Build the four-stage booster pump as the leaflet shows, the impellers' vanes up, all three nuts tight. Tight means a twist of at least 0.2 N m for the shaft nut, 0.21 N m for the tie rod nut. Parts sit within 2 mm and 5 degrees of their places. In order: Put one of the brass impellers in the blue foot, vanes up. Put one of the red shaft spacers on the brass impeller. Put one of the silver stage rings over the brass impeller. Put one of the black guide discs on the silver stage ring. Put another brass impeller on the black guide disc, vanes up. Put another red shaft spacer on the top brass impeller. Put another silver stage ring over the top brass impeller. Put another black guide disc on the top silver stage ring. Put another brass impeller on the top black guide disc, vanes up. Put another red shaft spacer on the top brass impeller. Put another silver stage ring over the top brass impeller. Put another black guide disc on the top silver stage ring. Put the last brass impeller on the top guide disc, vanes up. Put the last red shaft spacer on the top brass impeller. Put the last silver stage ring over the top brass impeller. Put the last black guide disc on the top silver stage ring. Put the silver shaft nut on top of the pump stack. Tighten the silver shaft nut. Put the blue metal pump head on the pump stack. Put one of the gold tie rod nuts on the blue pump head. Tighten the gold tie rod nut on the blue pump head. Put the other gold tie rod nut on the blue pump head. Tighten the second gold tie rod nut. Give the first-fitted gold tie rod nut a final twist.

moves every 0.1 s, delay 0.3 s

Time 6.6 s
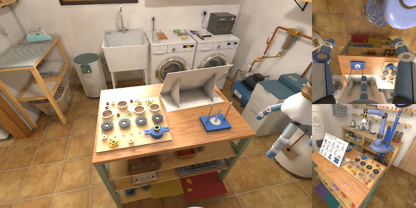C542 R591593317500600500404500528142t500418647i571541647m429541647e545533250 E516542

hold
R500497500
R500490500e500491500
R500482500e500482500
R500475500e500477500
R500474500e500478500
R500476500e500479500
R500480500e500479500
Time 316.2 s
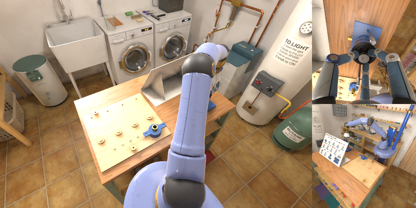C549 R573655409500600501527501404030t500477646i521508646m482515646e530568344 E471549

R500500500500468500500m498499500
R500499500500464500500
R501499500500472500500
R501500500500486500500
hold
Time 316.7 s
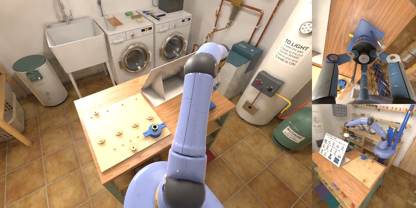C549 R573655409500600500562500422033t500476646i522512647m479513647e533568343 E471549

hold
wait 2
Rt500502501i497499500m502499500
R499499499t500504501i495498500m504498500
Rt500505500i495497500
Rt500506500i495497500m504498500
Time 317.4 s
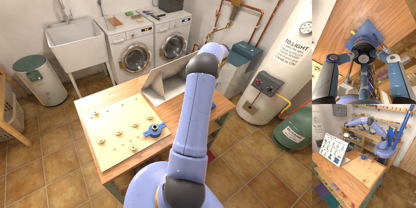C549 R573655409500600500571500430033t500476646i521512647m479512647e534568343 E471549

Rt500503500i495497500m504497500
Rt500500499i500500499m504497500
Rt500503499i498498499m501500500
Rt500513494i486491492m512493493
Rt500521490i476486485m521488486
Rt500521489i475485484m523487485
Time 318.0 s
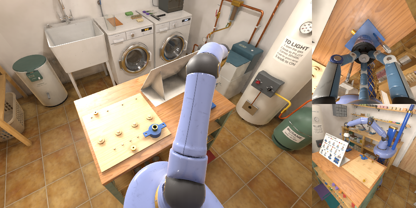C549 R573655409500600500571500430023t500480647i517510647m484509647e533567342 E471549

Rt500520490m522488486
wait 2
R500499499500504500500
R500499499500508500500
R500499500500507500500t500521489i474484483m523488485
Rt500523488i471483480m525486483
Rt500525486i468482477m527484480
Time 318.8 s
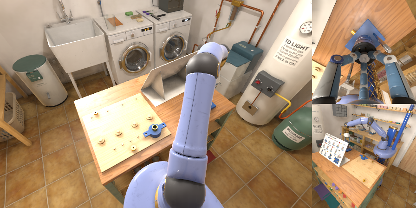C549 R573655409500600500567500426019t500482646i516509647m486508646e533567342 E471549

Rt500526485i466482475m528483479
R501499500500501500500
R501499500500505500500
R501499500500510500500
R501499500500512500500
R501499500500512500500
R501499500500513500500
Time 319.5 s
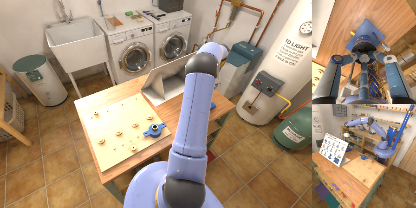C549 R573655409500600500562500422019t500483646i517509646m486508645e532567343 E471549

R501500500500513500500
R501500500500513500500
R501499500500512500500
R501499500500510500500
R502500499500507500500t501526485i464485475
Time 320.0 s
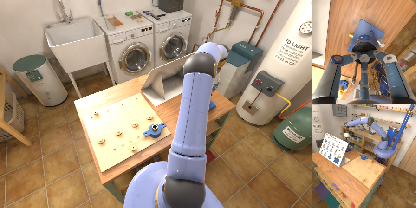C549 R573655409500600501544501410019t500483646i517508647m487509645e531568343 E471549

R502500499500505500500
R502499500499505500500t501526485m525482480
R502499500499505500500
R502500499500505500500
hold
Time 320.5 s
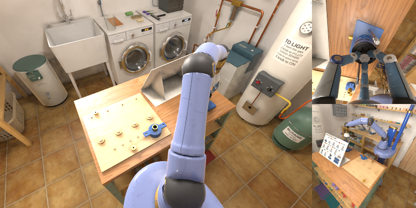C549 R573655409500600501532501405019t500483646i518507647m488510645e531568344 E471549

hold
R500500500500500500500t501526485i463486475m525481480
Rt501526485
Rt501526485i463486474
Rt501526485
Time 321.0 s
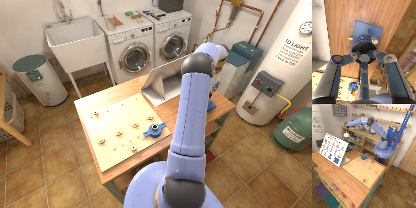C549 R573655409500600501528500404019t500483646i518508647m488509645e530568344 E471549

Rt501522488i467487479m522484484
Rt501510496i485495494m510493495
Rt500499500i500500501m500501500
Rt500499500i501500500m499500500
Rt500499499i501501499m498500499
Rt500499499i501501499m498500499
Rt500496500i503503500m496502500
Rt500492500i505505500m493504501
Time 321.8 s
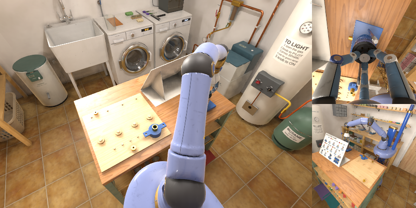C549 R573655409500600501528500404023t500481647i520508648m486510646e530568344 E471549

Ri504505499m493503501
Rt500497500
Ri500501500
hold
R500499500
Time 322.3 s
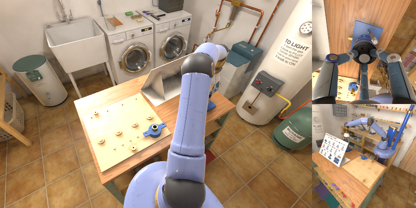C549 R573655409500600501528500404038t500473646i524513646m479513646e530568344 E471549

R501488499500501500500i499500500
R502475499
R500461499
R498452498
R489457493500491500500m499500500
R480471486499481500500
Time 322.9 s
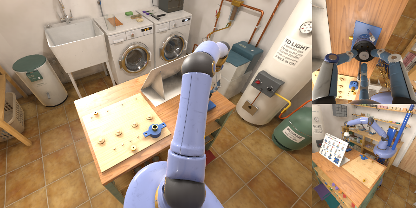C549 R573648409500600501527501404038t500473647i524514647m477514646e530565342 E471549

R470486481499472500500
R465496478499468500500
R462501476500465500500
R462502475500465500500
R462502475499465500500
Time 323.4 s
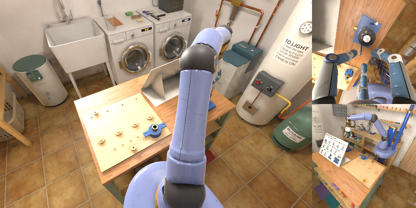C549 R564633403500600501554500416039t500473647i524514647m476514646e524553331 E471549

R462503475499465500500
R462503476499466500500
R461502476500466500500
R462502476500466500500
R462502475499465500500
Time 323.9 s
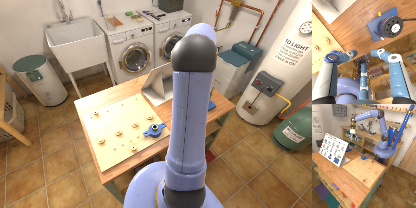C549 R544634390500600501594500465039t500473647i524514647m476514646e517542316 E471549

R462502475499465500500
R462502475499466500500
R462502475499466500500
R462502476499465501500
R462503476499465501500
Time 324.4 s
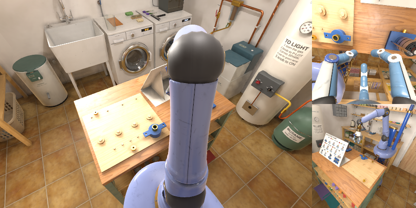C549 R523636377501600501596499528039t500473647i524514647m476514646e515536303 E471549

R463503476500466500500
R468502479500472500500
R476501484499479500500
R486501491499487501500
hold
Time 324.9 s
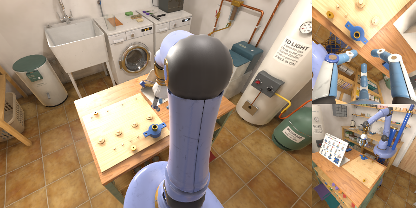C549 R504637365501600501562499579039t500473647i524514647m476514646e513533294 E471549

hold
hold
hold
R500513500
R500527500
